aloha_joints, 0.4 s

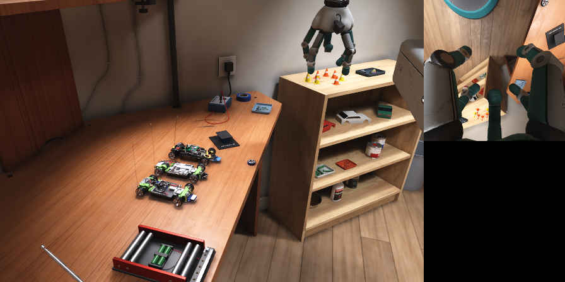R joints 60 19 123 -4 32 -11, 279 -405 259, 2 -11 -99, 69 -71 9, 74, tips 0 -74 146, 70 -23 147, 23 32 147, 13 -17 93, -37 -12 147. Torso joints 765. Camera 295 548 475, 29 -84 -46, -95 -32 -1
[1.054, 0.333, 2.140, -0.072, 0.565, -0.192, 0.47, 0.000, -0.074, 0.146, 0.070, -0.023, 0.147, 0.023, 0.032, 0.147, 0.013, -0.017, 0.093, -0.037, -0.012, 0.147, 0.765]

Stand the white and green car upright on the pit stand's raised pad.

[0.945, 0.335, 2.209, -0.092, 0.430, 0.238, 0.47, 0.000, -0.074, 0.146, 0.070, -0.023, 0.147, 0.023, 0.032, 0.147, 0.013, -0.016, 0.093, -0.037, -0.012, 0.147, 0.765]
